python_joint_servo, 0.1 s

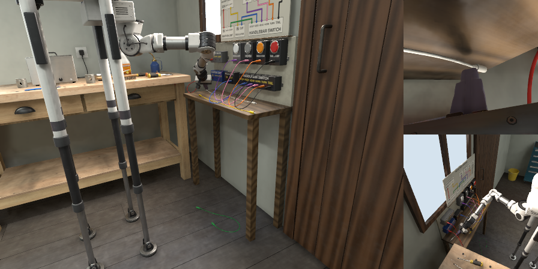R joints 36 91 -113 108 41 -31 58, 795 237 796, 52 52 -68, -70 71 0, 0. Torso joints 616. Base. Camera -112 -1271 1061, 46 82 -33, 86 -50 -5
arm.servo_j([0.630, 1.584, -1.975, 1.889, 0.713, -0.546, 1.017])
arm.gripper.move(0.000)
torso.move(0.616)
base.move(0.000, 0.000, 0.000)

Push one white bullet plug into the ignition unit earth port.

arm.servo_j([0.566, 1.577, -1.973, 1.820, 0.745, -0.535, 0.999])
arm.gripper.move(0.032)
